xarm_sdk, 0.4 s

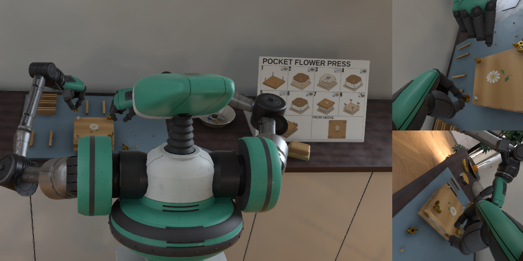R 561 115 97, 35 12 -93, -3 99 11, 8, tips 15 30 124, 15 63 125, 7 44 74, -10 40 66, -22 38 59. L 629 265 99, 18 3 -98, -56 82 -8, 0, tips 16 -41 124, 19 -53 125, 6 -45 62, -10 -43 56, -22 -42 51. Base. Camera -918 218 1184, 78 -19 -60, -15 -98 12
right.set_servo_cartesian([561.5, 114.6, 97.5, 173.1, 20.5, 179.5])
right.set_gripper_position(70)
right.move_thumb(14.8, 30.5, 124.3)
right.move_index(15.2, 63.1, 125.3)
right.move_middle(6.6, 43.6, 73.9)
right.move_ring(-9.8, 40.3, 65.7)
right.move_little(-21.5, 38.5, 59.1)
left.set_servo_cartesian([628.7, 264.6, 98.5, -175.2, 9.5, -144.8])
left.set_gripper_position(0)
left.move_thumb(15.7, -40.9, 123.8)
left.move_index(18.6, -53.1, 125.3)
left.move_middle(6.3, -45.0, 62.4)
left.move_ring(-10.1, -43.1, 55.6)
left.move_little(-22.0, -41.7, 50.6)
base.move(0.0, 0.0, 0.0)

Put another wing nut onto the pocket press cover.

right.set_servo_cartesian([536.2, 104.1, 91.1, 173.6, 21.0, 196.4])
right.set_gripper_position(71)
right.move_thumb(14.9, 30.4, 124.2)
right.move_index(14.7, 63.5, 125.3)
right.move_middle(6.6, 43.2, 73.5)
right.move_ring(-9.9, 40.4, 65.6)
right.move_little(-21.3, 38.5, 59.1)
left.set_servo_cartesian([628.1, 262.6, 100.0, -175.5, 9.0, -144.3])
left.move_thumb(19.3, -55.0, 118.7)
left.move_index(18.9, -38.4, 118.6)
left.move_middle(6.3, -45.0, 62.3)
left.move_ring(-10.2, -43.4, 55.4)
left.move_little(-21.6, -41.7, 50.5)
